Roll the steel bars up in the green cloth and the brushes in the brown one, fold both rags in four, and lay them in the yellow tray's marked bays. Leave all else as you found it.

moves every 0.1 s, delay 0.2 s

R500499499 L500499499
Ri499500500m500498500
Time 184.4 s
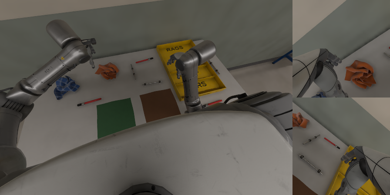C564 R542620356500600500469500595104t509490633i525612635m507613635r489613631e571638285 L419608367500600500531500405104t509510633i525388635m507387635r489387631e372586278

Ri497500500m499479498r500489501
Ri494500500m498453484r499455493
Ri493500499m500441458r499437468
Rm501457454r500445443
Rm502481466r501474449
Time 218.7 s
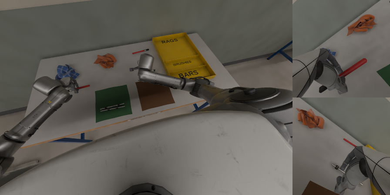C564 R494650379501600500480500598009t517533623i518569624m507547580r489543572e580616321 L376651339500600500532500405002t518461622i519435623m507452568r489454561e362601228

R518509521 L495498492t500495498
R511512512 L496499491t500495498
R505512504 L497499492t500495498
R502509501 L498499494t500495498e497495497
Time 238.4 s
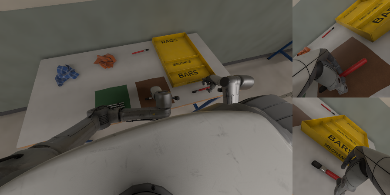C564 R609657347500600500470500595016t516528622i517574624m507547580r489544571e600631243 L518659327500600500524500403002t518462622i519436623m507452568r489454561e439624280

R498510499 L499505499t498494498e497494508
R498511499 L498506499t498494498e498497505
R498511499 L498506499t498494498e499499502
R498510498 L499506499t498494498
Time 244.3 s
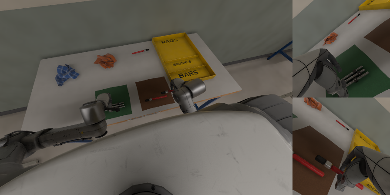C564 R543651335501600500476500597002t518539622i519565623m507549568r489546560e581639240 L442644305501600499523499403014t516471623i518428624m507453580r489457571e376617233

R459501493499500501500t500505499e490505515 L464501488e599550430
R460502494t500505499e492504518 L463501488e612540453
R467503495t500505499e494504515 L466501488e621530482
R477504496t500506498e494503508 L471501488e618519508
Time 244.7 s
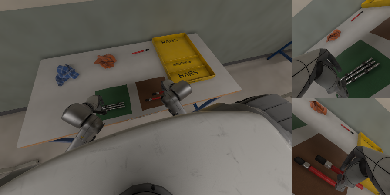C564 R526651333501600500476500597002t518539622i519565623m507549568r489546560e576641247 L428644302502600500523499403014t516471623i518428624m507453580r489457571e414638204

R488506497t500506498 L478501490e591507522
R495507498t500506498 L482501492500499502500e561501525
R498507498t500505498 L485500494e540499523
R499506499t500505498 L488500495e526498520
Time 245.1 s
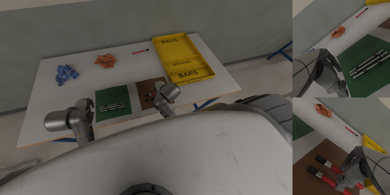C564 R517654331500600500476500597002t518539622i519565623m507549568r489546560e574642248 L416644297501600500524500403014t516471623i518428624m507453580r489457571e451643210

R500505499t500505498 L491499496e515498514
Rt500505498 L495499498e508499509
Rt500505498 L498499499e503499505
Rt499505498
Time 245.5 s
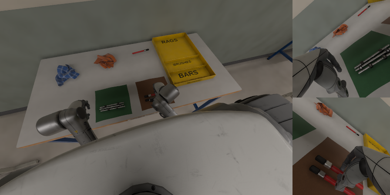C564 R517656331500600499476501597002t518539622i519565623m507549568r489546560e575641247 L411644295501600500524500403014t516471623i518428624m507453580r489457571e458642215

Rt499505499
Rt499505499
Rt499505498
R500500500t500506498
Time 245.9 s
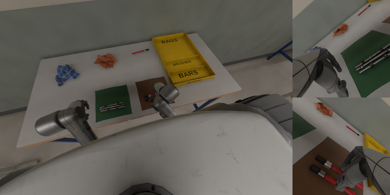C564 R517656331500600500476500597002t518539622i519565623m507549568r489546560e575641247 L410644295500600500524500403014t516471623i518428624m507453580r489457571e458642216

Rt500506498
R501500499t499506498 L501500500
Rt499505498
Rt499505498 L501499499
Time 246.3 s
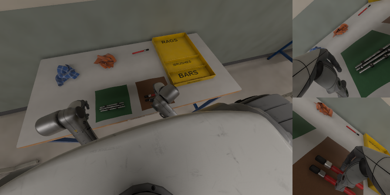C564 R517657331500600500476500597002t518539622i519565623m507549568r489546560e575641247 L411644295500600500524500403014t516471623i518428624m507453580r489457571e459642216

Rt499505498
Rt499505498
R500500499t499505498
R500501499t499505499
R500503499t499505499
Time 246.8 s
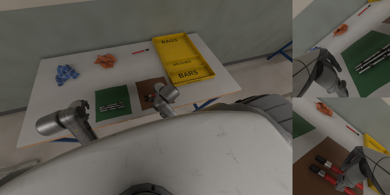C564 R517657331500600500476500597002t518539622i519565623m507549568r489546560e575641246 L411644295500600500524500403014t516471623i518428624m507453580r489457571e459642216

R500505499t499506499
R500506499t499506498
R500507499501501500500t499506498
R500506499t499505498
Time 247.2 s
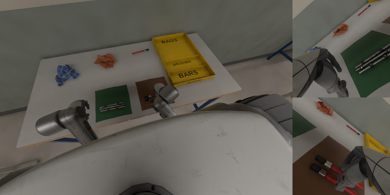C564 R517659331500600500476501597002t518539623i519565623m507549568r489546560e576641246 L411644295500600500524500403014t516471623i518428624m507453580r489457571e459642216

R500506499t499505498
R500504500t499505498
R500503500t499505498
R500501499t499506498
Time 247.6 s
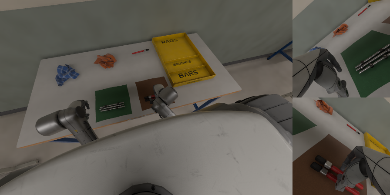C564 R517662331500600500477500597002t518539622i519565623m507549568r489546560e576641244 L411644295500600500524500403014t516471623i518428624m507453580r489457571e459642216

Rt499506498
Rt499505498
Rt499505498
Rt499504498i501496498
Rt500502499i501498499
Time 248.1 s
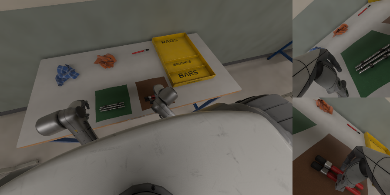C564 R517662331500600500477500597002t518539622i519565623m507549568r489546560e576641244 L411644295500600500524500403014t516471623i518428624m507453580r489457571e459642216

Rt500500501i500501500
Rt500499500
hold
Rt500499500i500501500
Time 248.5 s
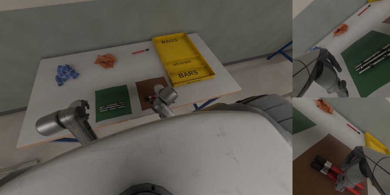C564 R517662331500600500477500597003t518538623i519566624m507549568r489546560e576641244 L411644295500600500524500403014t516471623i518428624m507453580r489457571e459642216

Rt500497500i500503500
Rt499493500i499506500m500499503r500499503
Rm500498507r500499506
Ri499502500m500498508r500499506
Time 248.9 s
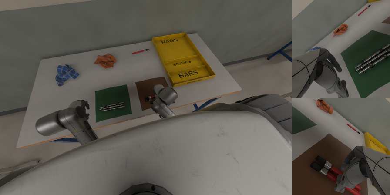C564 R517662331500600500477500597008t517535622i518569624m507549569r489546561e576641244 L411644295500600500524500403014t516471623i518428624m507453580r489457571e459642216

Ri500499500m500499508r500499506
Rm500500505r500499505
Rm500501503r500499504
Rm500501502
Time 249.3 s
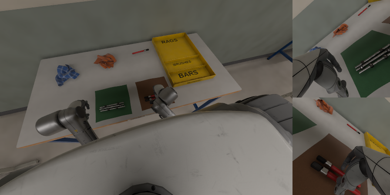C564 R517662331500600500477500597012t516531622i518571624m507546578r489544569e576641244 L411644295500600500524500403014t516471623i518428624m507453580r489457571e459642216

hold
Rt500499500i500501500m500500501
R500496499t500497500i500503500
R500491499
R500486500
